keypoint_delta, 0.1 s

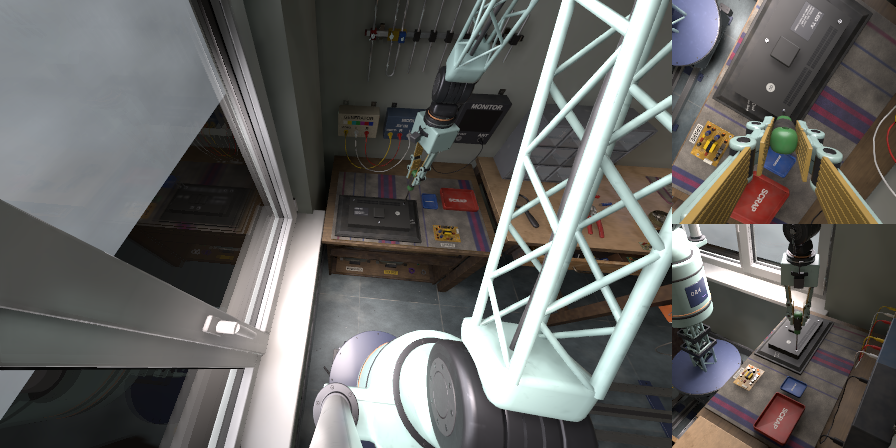R 311 642 637, 0 100 0, -31 0 95, 31. Camera 882, 0 84 54, 100 0 0

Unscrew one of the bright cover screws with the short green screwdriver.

R500503499491500530509500472
